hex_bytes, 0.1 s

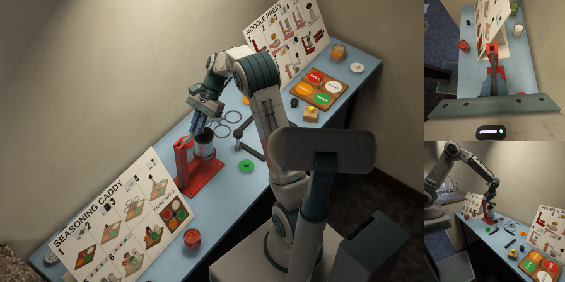R -89 1347 1118, -37 81 -45, -77 0 64, 10. Base. Camera 1586, -2 78 62, 100 3 0

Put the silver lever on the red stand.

8217FB817800800800FFF800800800
